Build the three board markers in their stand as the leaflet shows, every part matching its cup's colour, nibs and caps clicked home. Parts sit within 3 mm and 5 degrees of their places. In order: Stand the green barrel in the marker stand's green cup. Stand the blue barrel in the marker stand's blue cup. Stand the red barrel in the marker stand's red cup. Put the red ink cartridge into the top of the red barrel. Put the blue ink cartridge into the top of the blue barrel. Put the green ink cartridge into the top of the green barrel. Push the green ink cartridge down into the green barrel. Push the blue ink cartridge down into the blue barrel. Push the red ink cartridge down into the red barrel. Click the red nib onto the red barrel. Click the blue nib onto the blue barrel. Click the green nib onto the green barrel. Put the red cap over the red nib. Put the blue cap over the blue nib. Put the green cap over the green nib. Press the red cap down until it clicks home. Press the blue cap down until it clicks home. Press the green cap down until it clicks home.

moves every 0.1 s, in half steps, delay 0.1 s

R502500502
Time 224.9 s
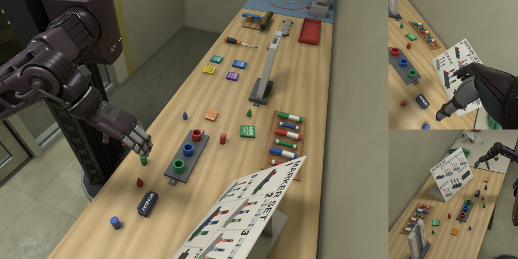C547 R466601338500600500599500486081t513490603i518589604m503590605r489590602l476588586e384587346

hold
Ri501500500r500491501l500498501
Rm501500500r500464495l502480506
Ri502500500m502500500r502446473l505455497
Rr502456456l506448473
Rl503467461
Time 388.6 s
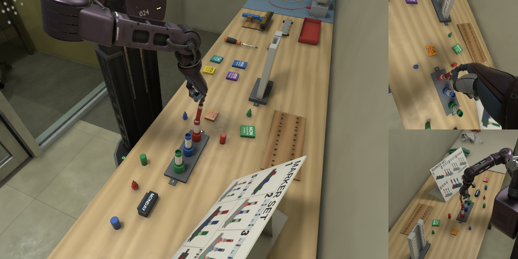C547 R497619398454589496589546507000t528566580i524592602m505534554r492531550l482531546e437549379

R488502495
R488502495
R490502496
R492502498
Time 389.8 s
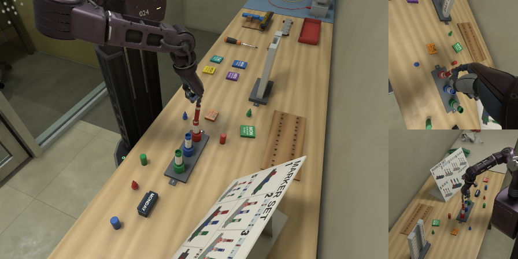C547 R495619396455589496589545507000t528566580i525592602m505534554r492531550l482531546e433548378

R490508498
R488508497
R488510497i499498501
R490510496
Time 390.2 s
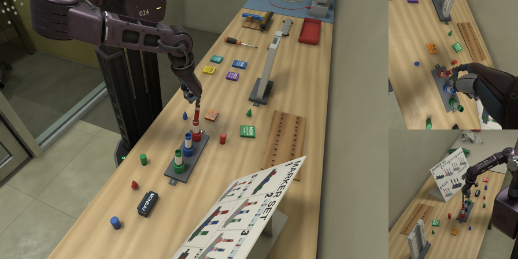C547 R493619396456590496589544507000t528566580i525594602m505534554r492531550l482531546e432548378

R492510496i499497501
hold
hold
R496508500i499496501
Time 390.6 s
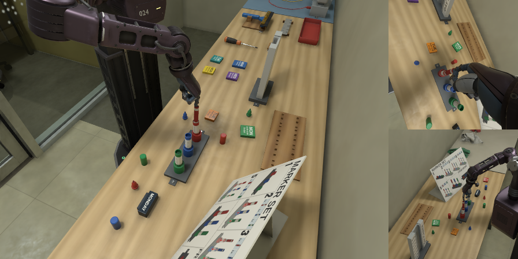C547 R493619395456590496590544507000t528566580i524593602m505534554r492531550l482531546e430548378

hold
Ri499496500
Ri500498500
Ri500498500
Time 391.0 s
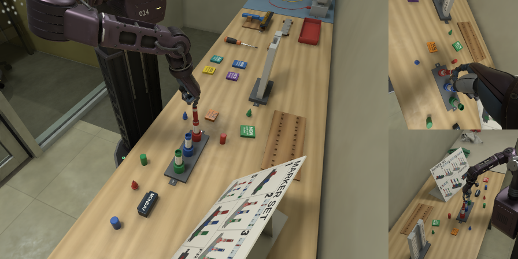C547 R492620395456590496589544507000t528566580i523589602m505534554r492531550l482531546e430548378

hold
hold
R500506504
R502506506i501501500
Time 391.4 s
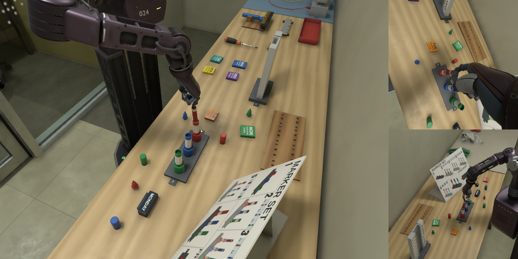C547 R492620395455589496589545507000t528566580i523588602m505534554r492531550l482531546e431548378

R504510508i501502500
R506514508i501504500
R506520506i501505499
R504524504i501506499
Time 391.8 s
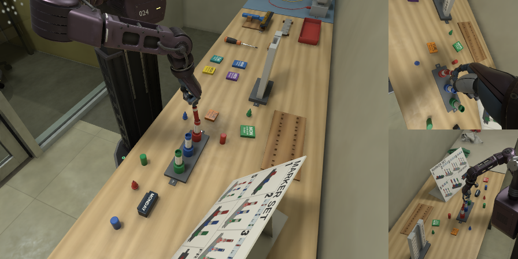C547 R493621396456590496589545507000t528566580i523584604m505534554r492531550l482531546e432549378

R502526504
R502526504i502513497
Ri503516497
Ri504519496
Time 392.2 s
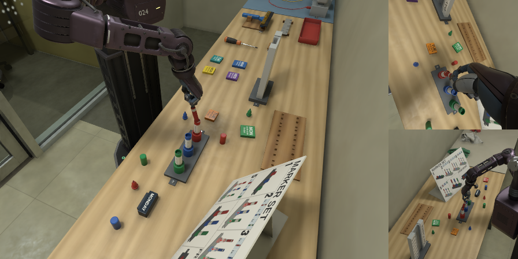C547 R494622397457590496590543507000t528566580i521575605m505534554r492531550l482531546e433550378

Ri504522495
Ri505525493
Ri505527492
R498520500i505529491
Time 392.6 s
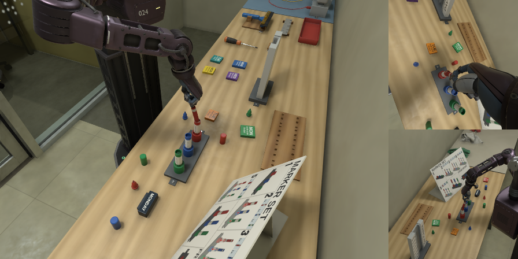C547 R494622397457590496590543507000t528566580i522575605m505534554r492531550l482531546e433550378

Ri505530490
R498518500500500506500i505532489
R496516498500500502500i505529489
R490508496500500498500i503519490
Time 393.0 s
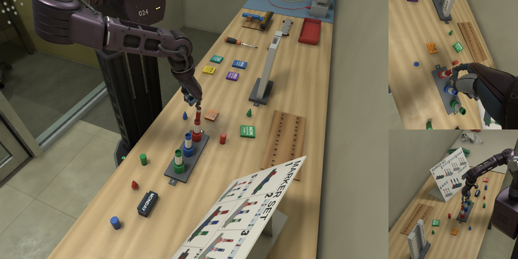C547 R494623397457590496590543507000t528566580i526600598m505534554r492531550l482531546e433550378

R484496497502500492500
R482488499501500488500i499502499
R484482501501500488500i498493505
R488482501500500490500i497487508
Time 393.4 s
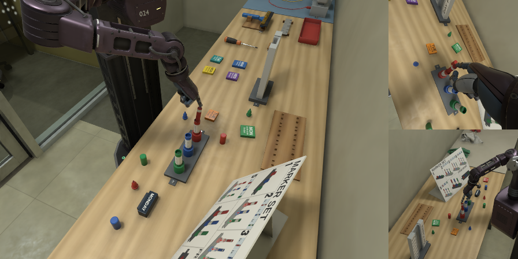C547 R491622396463593497592537508000t528566580i527610592m505534554r492531550l482531546e427551378

R494486500i498487507
R496492500i498489505
hold
R500498502
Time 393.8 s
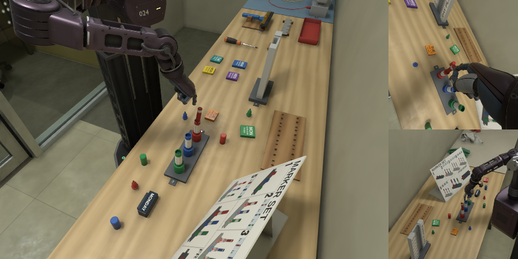C547 R490620395466594497594534508000t528566580i525594601m505534554r492531550l482531546e422550378

hold
hold
hold
hold
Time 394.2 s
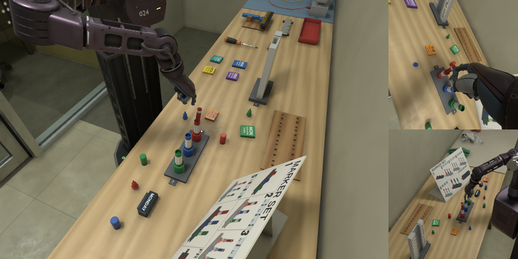C547 R490620395466594497594534508000t528566580i524593602m505534554r492531550l482531546e422550378

hold
hold
hold
hold
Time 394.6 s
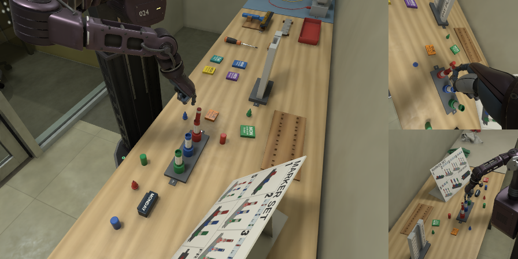C547 R490620395466594497594534508000t528566580i524593602m505534554r492531550l482531546e422550378

hold
hold
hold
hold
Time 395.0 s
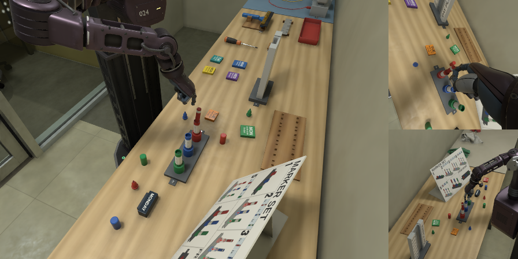C547 R490620395466594497594534508000t528566580i524593602m505534554r492531550l482531546e422550378

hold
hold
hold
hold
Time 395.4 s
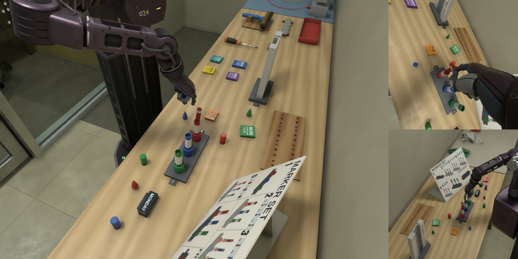C547 R490620395466594497594534508000t528566580i524593602m505534554r492531550l482531546e422550378

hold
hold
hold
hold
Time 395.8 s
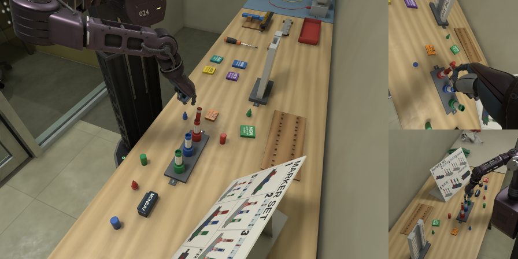C547 R490620395466594497594534508000t528566580i524593602m505534554r492531550l482531546e422550378

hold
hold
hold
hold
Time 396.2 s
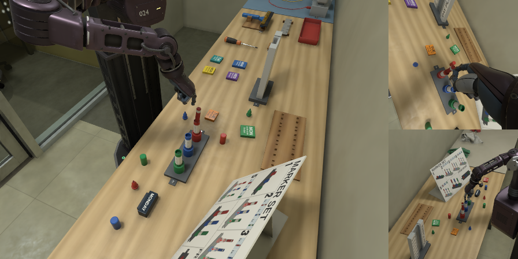C547 R490620395466594497594534508000t528566580i524593602m505534554r492531550l482531546e422550378

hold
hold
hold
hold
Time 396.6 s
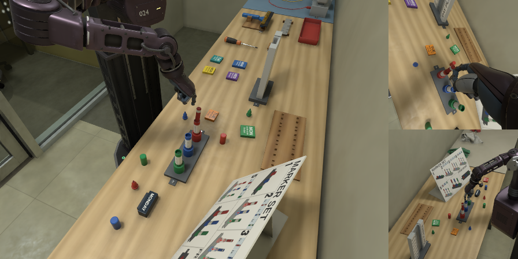C547 R490620395466594497594534508000t528566580i524593602m505534554r492531550l482531546e422550378

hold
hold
R508500506500500504500
R516502507498500510500
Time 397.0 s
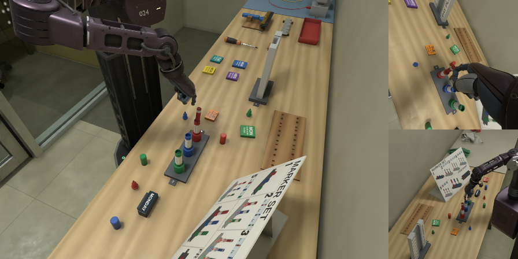C547 R490620395466594497594535508000t528566580i524593602m505534554r492531550l482531546e422550378

R528504511499500516500
R533506513497500518500
R527510511497500514500
R514516507498500508500
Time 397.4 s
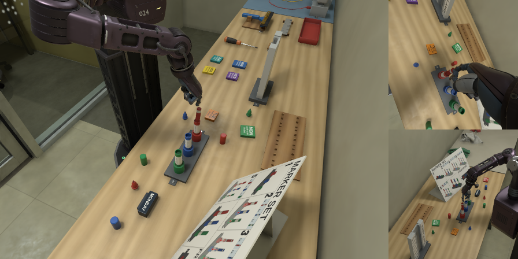C547 R495621397456590496590544507000t528566580i524593602m505534554r492531550l482531546e431549378

R502520504
R496522502
R492526500e502506500
R490534500e502508500
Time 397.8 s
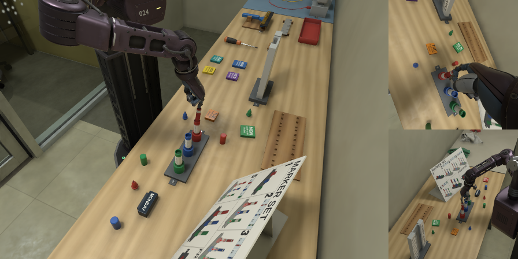C547 R496623397456590496589544507000t528566580i524592602m505534554r492531550l482531546e435551378

R492536498i500500501e504512500
R494534498498500508500i500499501
R494526498
Ri500501500
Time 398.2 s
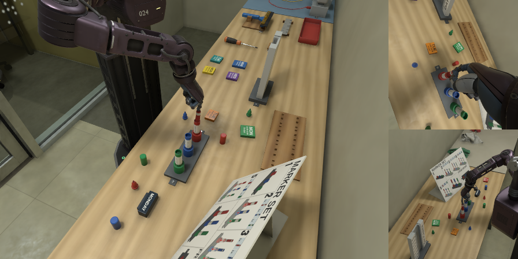C547 R495626397458591496590543507000t528566580i524591603m505534554r492531550l482531546e434552378

hold
Ri501502499
hold
Ri501502499
R496518500i501502499
R496522500
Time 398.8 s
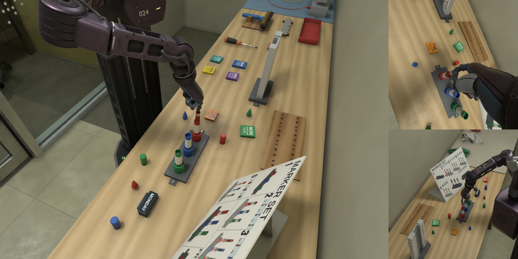C547 R495627397457590496590543507000t528566580i524592602m505534554r492531550l482531546e434552378

R494532498
R492540498
R492548496
R492550496
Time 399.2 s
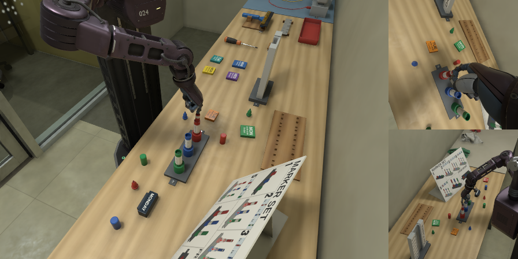C547 R495630397457590496590543507000t528566580i524592602m505534554r492531550l482531546e434553378

R492550498i501501500
R490550498
R490548498
R490546498i501501500
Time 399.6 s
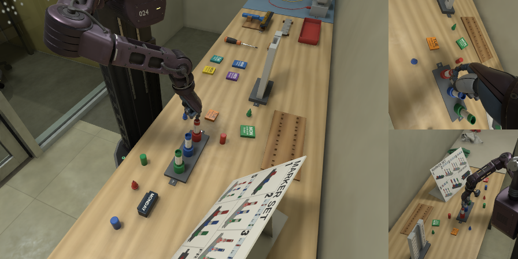C547 R494636396458590496590543507000t528566580i524592602m505534554r492531550l482531546e435557378

R492540500i500501500
R492534500
R494526500
R492526500
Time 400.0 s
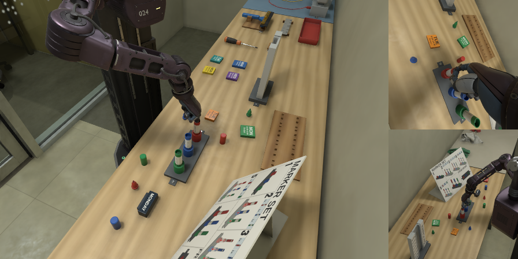C547 R494640396458591496591542507000t528566580i525593602m505534554r492531550l482531546e435560378

hold
hold
hold
R494520500i500500501
R496514500
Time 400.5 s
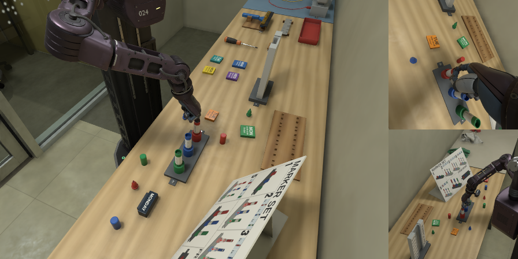C547 R494640396459591496591541507000t528566580i524593602m505534554r492531550l482531546e435560378

R500500500i501500500
R504484500i500496501
R506462502
R504446504i500501499
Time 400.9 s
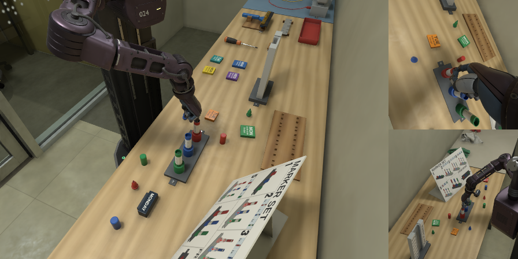C547 R494638396456589496589545507000t528566580i524591603m505534554r492531550l482531546e436559378

R500448504i500502499e498464500
R500462502
R500480502
hold
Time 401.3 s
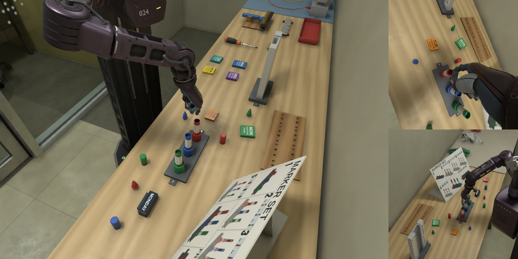C547 R494629396454589495589546507000t528566580i524592602m505534554r492531550l482531546e435553378

R500498502
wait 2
Rt500498502
Rt499486514i498500501m500499510
Rt494462525i497498501m500509534r500501501l500500501
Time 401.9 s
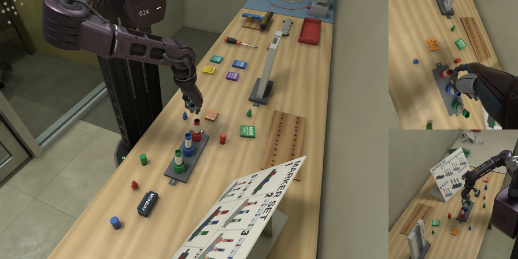C547 R494629396454589495588546507000t528565581i524592602m505533554r492531550l482531546e435553378

Rt489439523i496497502m500535548r500502504
Rt487438511m501555539r500501504l501501503
Rt489457500m501544518
Rt494478496m500528502
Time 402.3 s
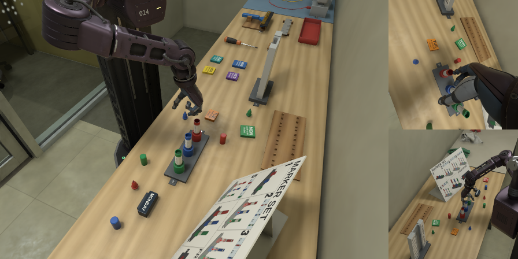C547 R494629396454589495588546507065t517503607i520590604m505572605r492533553l482532548e435553378

Rm500511499r500501501l500501502
Rl500500501
Rr500501501l500500501
R498502498500500496500t500516501i500488501m500487500
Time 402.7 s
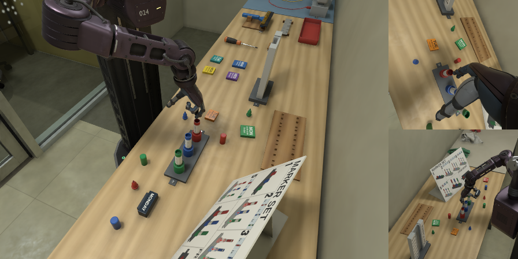C547 R494629396454589495588546507081t513489603i520589604m505590605r492533555l482533550e435553378

R490506490498500490500m500487500r500500501
R477514473493500478500t500514500i500487500m500488500
R460522456489502466500t500511500i500489500m500488500
R447530442484504457500i500488500m500488500
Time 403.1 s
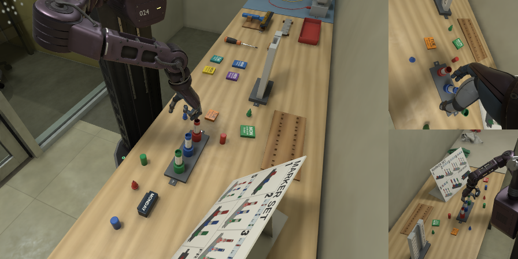C547 R492631393463592493592538506058t513506604i520575605m505576605r492533555l482532550e430554378

R437536437482506455500t500508500i500490500m500489500
R433538433478508459500i500495500m500495500
R433540429479514467500t500505500i500498500
R431542427477518475500t502524494i499488498m500489497r500501498l500501498
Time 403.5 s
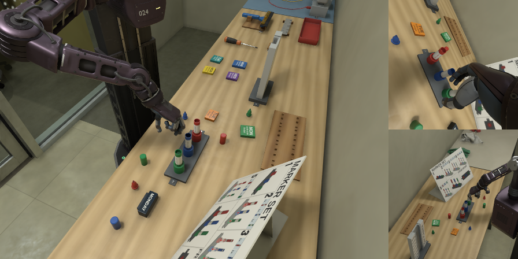C547 R481638379489598482599511498038t513514604i520564605m505565605r492533555l482532550e407561380

R429544425475524485500t500508499i499495499m500495499r500501500l500501500
R429544425474528493500t499496500i500501500m500501500
R433544429472530501500m500505502r500500501l500500501
R443538438474528505500
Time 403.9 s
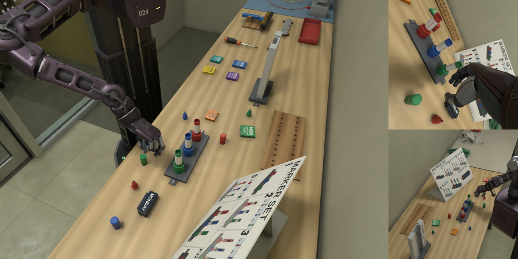C547 R467646364494595468598500482027t513521603i519560605m505561604r492534555l482533550e393567386

R458528456480522505500t500496501
R477514475488512503500
R490506490
hold
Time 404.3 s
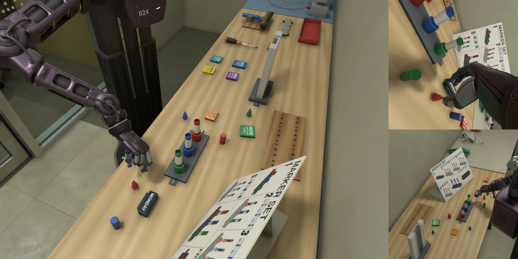C547 R460651356487590459595500469035t512515605i520563605m505563605r492534555l482533550e390570388

hold
hold
R498510496t500503500m500499500e508500496
R496524492t501508499i500497500m500497499r500500499l501500499
R493540482500502500500t500502500i500499500m500499500r500499500l501500500
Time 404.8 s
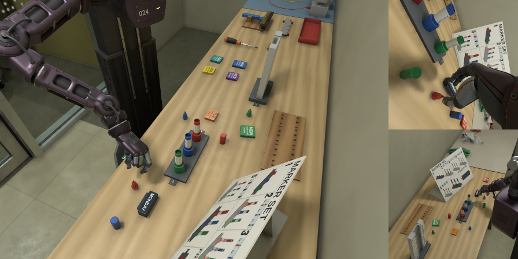C547 R459652355487590459595500469033t512516605i520563605m505562605r492534555l482533550e391570388

R491552480t500506499i500497500m500497499r500500499
R491550478t499500500i500497500m500497500r500500501
R491542482t500503500i500498500m500498500r499500500
R495528488t500502500i500496500m500497500r500500501
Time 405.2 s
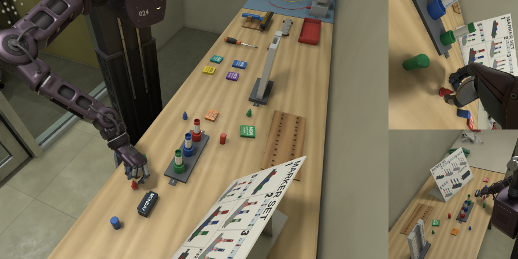C547 R457662351487590459595500469025t512521604i520559605m505559605r492534555l482533550e394574387

R498516494t500503500i500496500m500496500
R500506498t500503500i500496500m500496500
Rt500503500i500496500m500496500
Rt500503500i500496500m500496500
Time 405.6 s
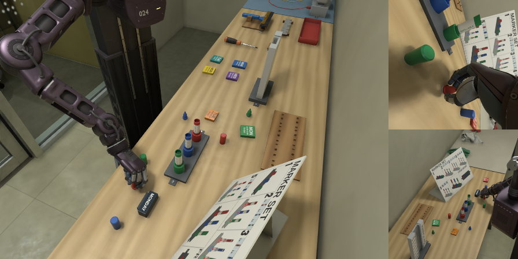C547 R457665350486590459595500469018t513524604i520555605m505555605r492534556l482533550e395577387

Rt500503500i500496500m500496500
Rt500503500i500495500m500496500
Rt500504500i500495500m500496500
Rt500499500i500498500m500495500
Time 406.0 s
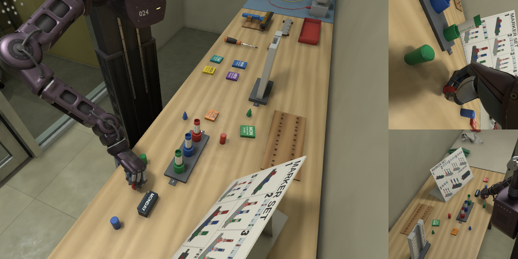C547 R457665350487590459595500469012t513526604i520551606m505551605r492534556l482533550e395577387

Rt501504499m500499499r500500499
Rt501509497i499497498m500498498r500500498l500500498
R502498502t502514496i499496498m500497498r500500497
R502496502t501512496i499495498m500496498
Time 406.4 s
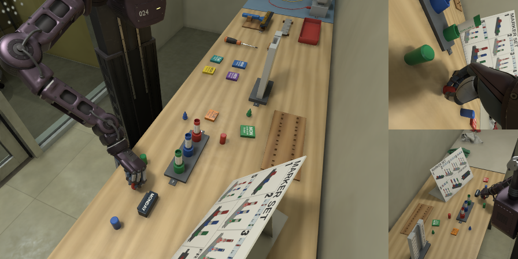C547 R457665350487590459595500469010t513527604i520550605m505550605r492534554l482533549e395577387

Ri499494498m500495498r500500498l500500498
Rr500500498
Rr500500498l501500498
Rr500500498l501501498
hold
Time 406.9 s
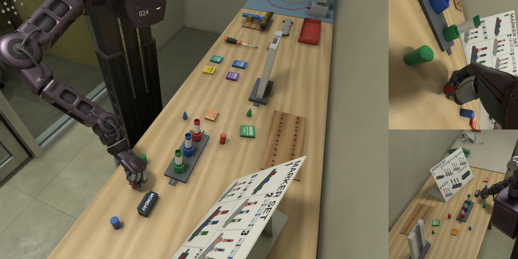C547 R457664350487590459595500469009t513528604i520550605m506550605r492534551l482533546e395577387

Rr500500498l500500498
R500498502
R500494502
R500490502r499501498l500501499
R500482502
R500476502
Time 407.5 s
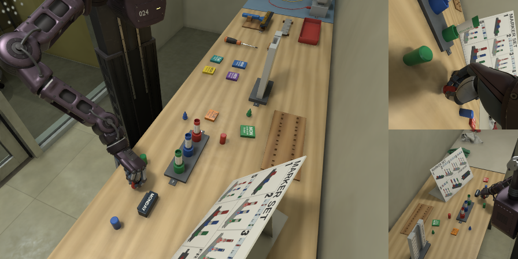C547 R457664350487590459595500469009t513528604i520550605m506550605r492534549l482534544e395576387

R500474500
R502478500
hold
hold
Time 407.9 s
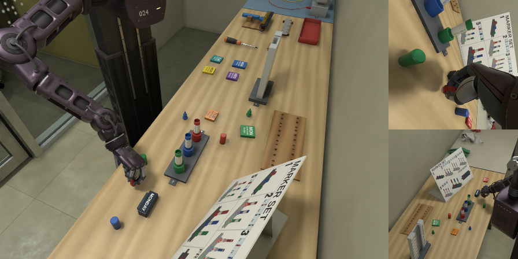C547 R457659350487590459595500469009t513528604i520550605m506550605r491535548l482535543e393573387

hold
R509490514498494500500
R521480529498488498500
R538462552496476496500
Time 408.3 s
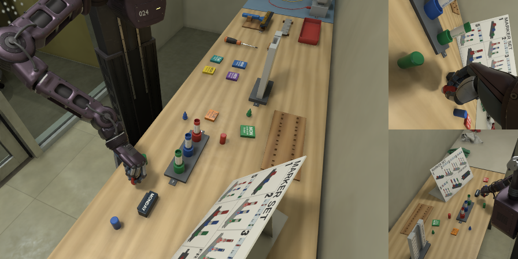C547 R458658351487590458596500471009t513528604i520550605m506550605r491535548l482535543e393573387

R553450572496468494500
R568442585496462494500e502478494
R574440591498460496500e514480489
R582440592500458498500e527478483
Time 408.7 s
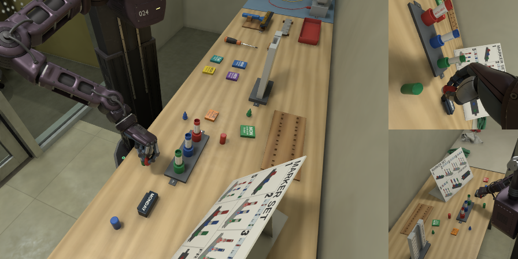C547 R469649364500589454600496491009t513528604i520550605m506550605r491535548l482535543e392570387

R584442592504458502500e539482480
R588446590506460502500e557478473
R590448588508462504500e571480473
R592452584508462504500e587472472
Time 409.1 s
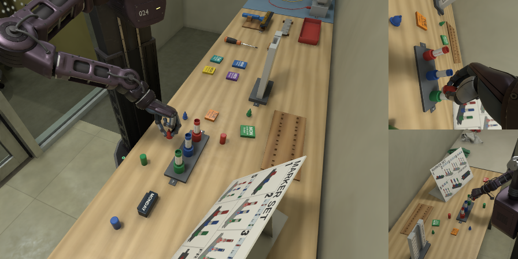C547 R485638382511590458598496518009t513528604i520550605m506550605r491535548l482535543e399567383

R592456582510464504500t502510497r500501499l500501499
R579476571508468504500
R565498557508474504500
R540516534506484502500
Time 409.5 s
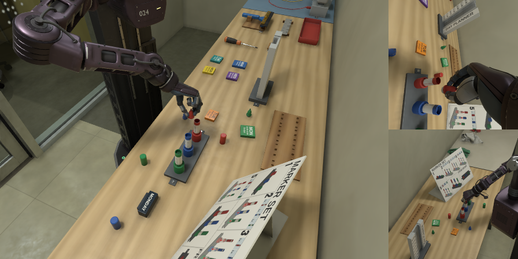C547 R502631397517593466592497540009t513528604i520550605m506550605r491535547l482536543e416561378

R521524517
R506518508500498500500
hold
R500500502
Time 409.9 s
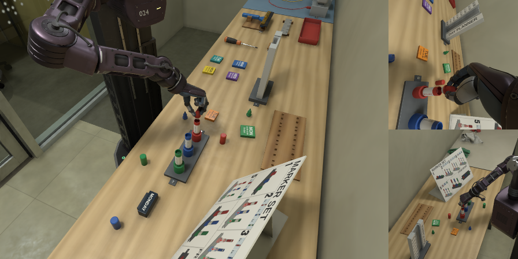C547 R506635400518593469590497544009t513528604i520550605m506550605r491535547l482536542e424563378

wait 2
R500504502
R500508500
R502514500500500502500
R502520500
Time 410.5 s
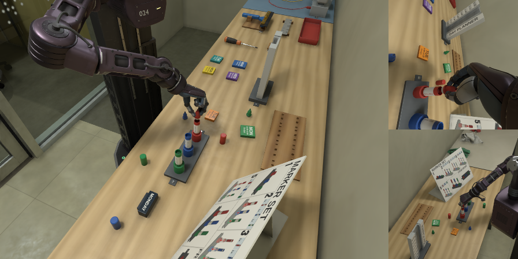C547 R506636400518593469590497545009t513528604i520550605m506550605r491535547l482536542e424564378

R500524502
R500526502
R500524502
R500524502
